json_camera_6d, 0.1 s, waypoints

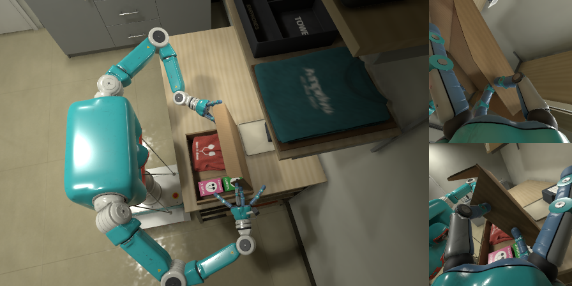R 97 177 1004, -9 -93 37, 30 32 90, 57, tips 0 -31 123, 98 0 106, 0 39 123, -98 0 106. L 36 -127 1163, 90 39 -17, 43 -81 41, 0, tips 0 -6 113, 98 0 106, 0 -13 124, -98 0 106. Base. Camera 1226, 0 -39 -92
{"right": {"position": [0.097, 0.177, 1.004], "rotation": [0.950, -0.194, -0.245, 0.298, 0.325, 0.898], "gripper": 0.057, "thumb": [0.000, -0.031, 0.123], "index": [0.098, 0.000, 0.106], "middle": [0.000, 0.039, 0.123], "ring": [-0.098, 0.000, 0.106]}, "left": {"position": [0.036, -0.127, 1.163], "rotation": [-0.023, 0.440, 0.897, 0.429, -0.806, 0.407], "gripper": 0.000, "thumb": [0.000, -0.006, 0.113], "index": [0.098, 0.000, 0.106], "middle": [0.000, -0.013, 0.124], "ring": [-0.098, 0.000, 0.106]}, "base": [0.000, 0.000, 0.000]}

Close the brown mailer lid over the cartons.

{"right": {"position": [0.079, 0.185, 1.014], "rotation": [0.912, -0.242, -0.331, 0.395, 0.298, 0.869], "gripper": 0.058, "thumb": [0.000, -0.031, 0.123], "index": [0.098, 0.000, 0.106], "middle": [0.000, 0.040, 0.124], "ring": [-0.098, 0.000, 0.106]}, "left": {"position": [0.020, -0.119, 1.172], "rotation": [-0.031, 0.434, 0.900, 0.431, -0.807, 0.404], "gripper": 0.000, "thumb": [0.000, -0.016, 0.104], "index": [0.098, 0.000, 0.106], "middle": [0.000, 0.008, 0.111], "ring": [-0.098, 0.000, 0.106]}, "base": [0.000, 0.000, 0.000]}
